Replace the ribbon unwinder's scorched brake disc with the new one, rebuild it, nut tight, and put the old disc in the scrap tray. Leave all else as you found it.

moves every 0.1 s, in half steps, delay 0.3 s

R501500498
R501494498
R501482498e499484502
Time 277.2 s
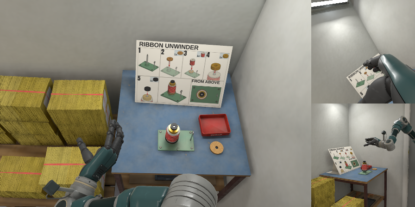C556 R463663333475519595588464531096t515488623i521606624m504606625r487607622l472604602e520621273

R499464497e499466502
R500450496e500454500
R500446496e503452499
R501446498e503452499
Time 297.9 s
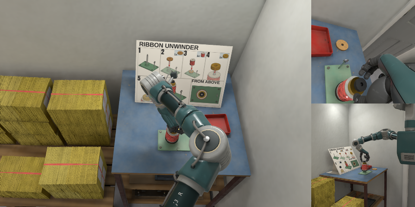C556 R527716368501600500578500437039t514520624i524575625m506574625r490540566l478539559e540645313

R497498496500498500500t500508500i500496500m500499500
R496498498500494500500t500498500i500501500m500499499
R496500498500482500500t500504499i499499499m500496498r500500499
R499500497501446498500t501508498i499494499m500492498r500500497l501500497
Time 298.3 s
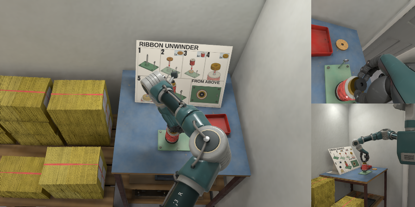C556 R527716368500600500578500437024t515527624i524566625m506567626r490540566l478539559e540645313

R499498497501410498500t501510498i499494499
R499496497501390498500t500508498r500500497e550478456
R498498499501386498500t499510497m500494498r500500497l501501498
R498498499501386498500t499512497i500495499m500493498l501501498e562486437
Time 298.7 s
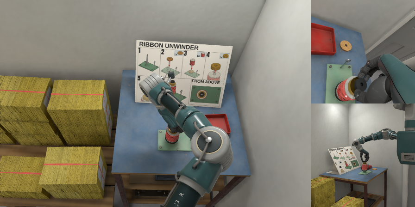C556 R527716369500600500587500451022t516528624i523565625m506566625r490540564l479539558e542644311

R500498500501386498500t499513496r500500497l500500498
R499498497500386500500l500500498e574522417
R501498498500386500500r500501497l500500498
R501498498502388501500
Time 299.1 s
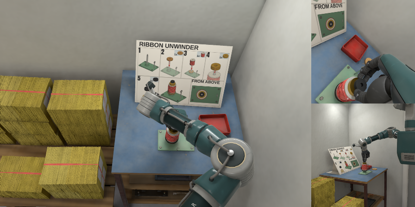C556 R527716368500600500596500529021t516528624i523564625m506565625r490540561l479540555e553640301

R501498498503392499500t499513497l500501498
R501498498503404499500r500501498e533520440
R503498499500416500500
R502498501500422500500
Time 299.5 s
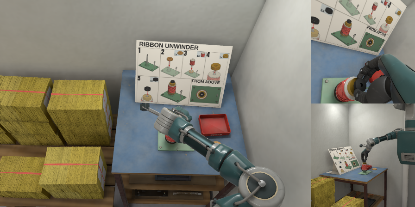C556 R526716368500600499545501589021t516528624i524563625m507564626r490541558l479540553e566645284

R502498501500426500500t497513496m499493497r499502499l500501500
R502498501499428502500
R502498501499430502500e500532509
R502498501501424503500e497546519
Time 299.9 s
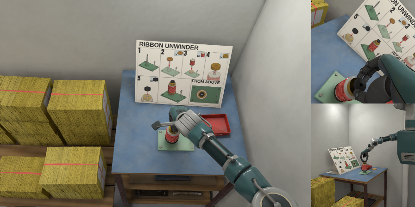C556 R526716368501600499483501599021t517528624i524564625m507565626r490542556l478541551e571648275

R502498501501418503500
R500498500499412502500
R500498500500402500500
R499498502500390500500
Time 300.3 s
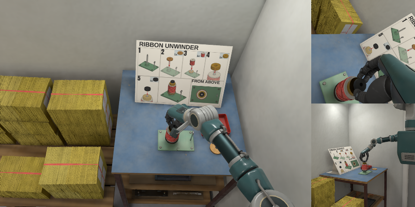C556 R526716368501600500436501577021t517528624i524564625m506565625r490543556l478542551e571653276

R499498502500386500500t495511497i499494498
R497498501497384501500
R497498501498384499500e415504600
R496498500498384499500
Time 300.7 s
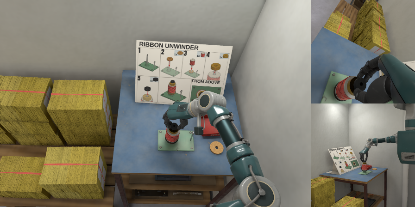C556 R527716368501600501402501519021t517529624i524565626m506565626r490543556l478542551e565658288

R496496500498386499500
R496498500496386498500
R494498499499386497500
R495496497499396497500
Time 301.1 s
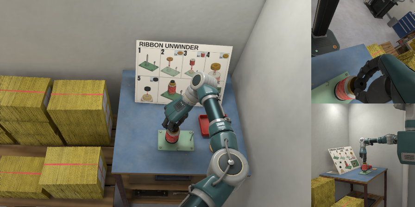C556 R527716368500600501419501441021t516530624i524565625m506566626r490543556l478542551e550659306

R495496497499434497500e467460521
hold
hold
Rt498510497
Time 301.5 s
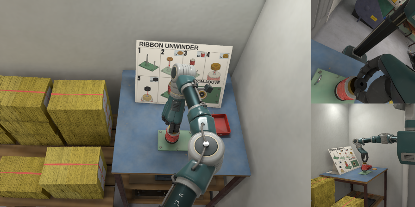C556 R527716368499600501484501401021t515529624i524565625m506566626r490543556l478542551e538655315

Rt499505499i499498500m500496499
Rt501500500i500501500m500500501
R495498497500500500500t500499500m500501500
R495498497500508500500t500499500i500501500m500502500
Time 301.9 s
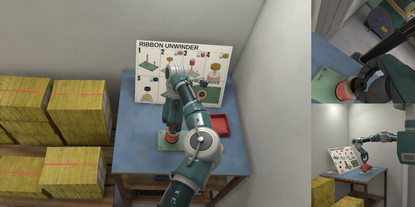C556 R527716368500600500495500400022t515529624i524565625m506566626r490543556l478542551e537652316

R496498498500546500500t499498500i500502500m500502499
R497498496499588502500t499497500i500503500m500503500
R499500497499610502500t500493500i499507499m500506499r500499502l500500502e543512468
R499500497499616502500i499507499r500498506l500499504
R499496497502616501500i500504500r500498504
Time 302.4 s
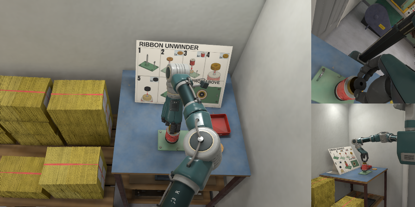C556 R527715369500600500483500401026t515527624i524568626m506569626r490543556l478542551e537653316

R498496495501616503500t500498500r500498506l501498505e585498422
R498496495501616503500r500499505
R497498496501616503500l501499503
R499498497502616501500r500500502e566490408
